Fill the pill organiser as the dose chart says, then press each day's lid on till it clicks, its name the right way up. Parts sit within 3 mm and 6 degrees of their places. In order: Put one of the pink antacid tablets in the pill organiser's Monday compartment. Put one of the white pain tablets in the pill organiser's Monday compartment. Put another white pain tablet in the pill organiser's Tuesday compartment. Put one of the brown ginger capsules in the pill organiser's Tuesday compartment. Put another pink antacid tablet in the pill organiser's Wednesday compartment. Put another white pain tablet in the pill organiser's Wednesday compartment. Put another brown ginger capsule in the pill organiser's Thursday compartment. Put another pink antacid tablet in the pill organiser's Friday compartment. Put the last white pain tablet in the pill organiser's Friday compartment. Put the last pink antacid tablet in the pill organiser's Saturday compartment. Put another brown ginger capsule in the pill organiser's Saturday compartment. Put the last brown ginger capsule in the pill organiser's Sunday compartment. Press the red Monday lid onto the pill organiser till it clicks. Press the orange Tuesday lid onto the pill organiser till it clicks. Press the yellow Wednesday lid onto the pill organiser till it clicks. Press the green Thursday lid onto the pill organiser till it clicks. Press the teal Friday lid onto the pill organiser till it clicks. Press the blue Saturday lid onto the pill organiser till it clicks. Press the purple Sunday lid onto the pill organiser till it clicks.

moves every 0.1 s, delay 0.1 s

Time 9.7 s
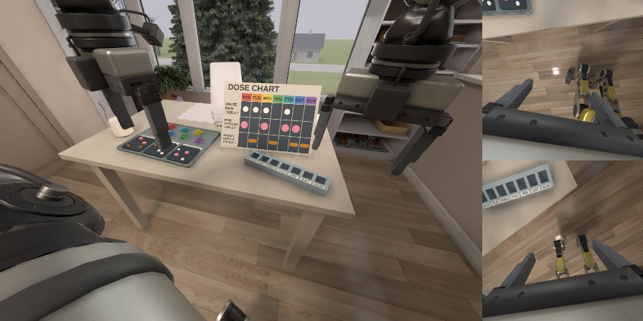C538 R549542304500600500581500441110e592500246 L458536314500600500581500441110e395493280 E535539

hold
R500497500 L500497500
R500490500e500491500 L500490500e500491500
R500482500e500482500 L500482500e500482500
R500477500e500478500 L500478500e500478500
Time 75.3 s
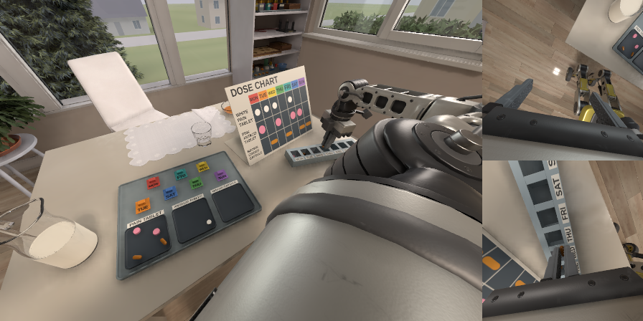C545 R589605372500600500522500402008e603537303 L409533198500600500568500573110e435490132 E452546

R502511504
R500506501500500500500
hold
hold
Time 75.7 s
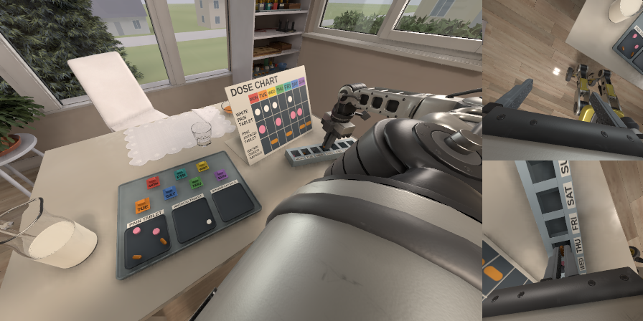C545 R590609374500600500522500402008e602537304 L409533198500600500568500573110e435490132 E452546

hold
R499506500
R499511500
R499512500
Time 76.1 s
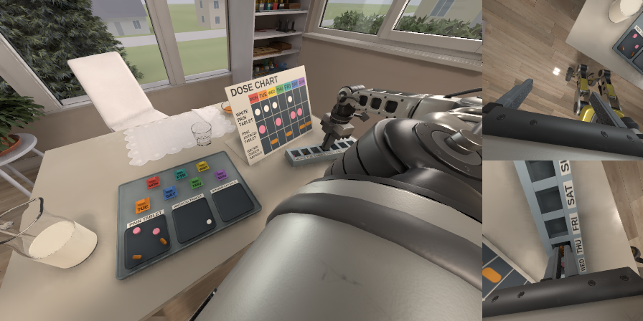C545 R590611374500600500522500402008e602537305 L409533198500600500568500573110e435490132 E452546

R500512500
R500509500
R500505500
R500502500
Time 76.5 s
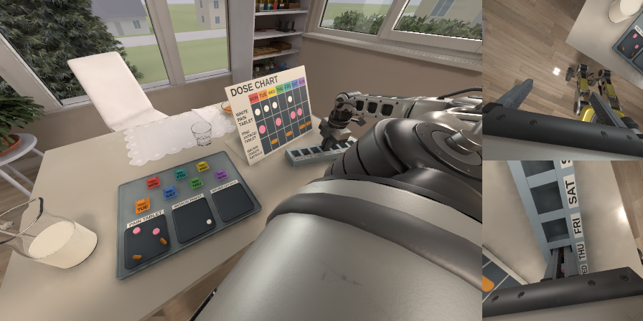C545 R590615374500600500522500402008e601537306 L409533198500600500568500573110e435490132 E452546

hold
hold
R500500500500500500504
hold
hold
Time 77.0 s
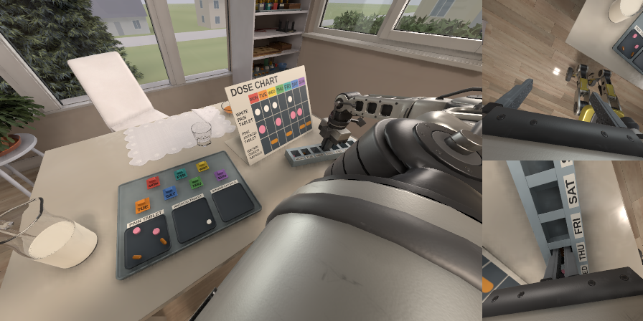C545 R590615374500600500522500402012e601537306 L409533198500600500568500573110e435490132 E452546

hold
R500499500
R500490500
R497481498499500500500e503501493
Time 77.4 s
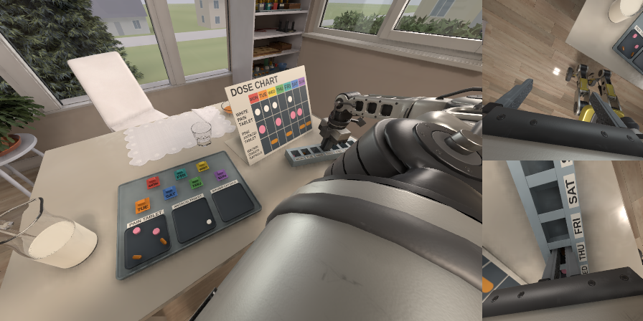C545 R590614374500600500522500402012e601537306 L409533198500600500568500573110e435490132 E452546

R482479490e505502489
R467481482500500500516
R458487476500501500500
R454493473e503499494
